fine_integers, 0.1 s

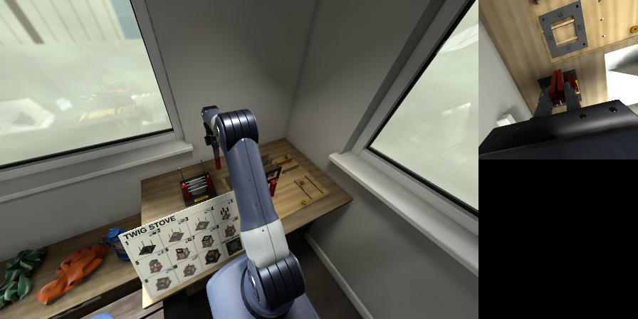R 639 -45 256, -1 0 -100, -100 0 1, 24. Base. Camera 17 118 813, 66 -31 -69, -43 -90 0
63919,-4526,25593,22098,-22184,-99,2385,0,0,0

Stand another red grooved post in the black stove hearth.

67789,-1414,27395,22132,-22221,-74,0,3,5,3
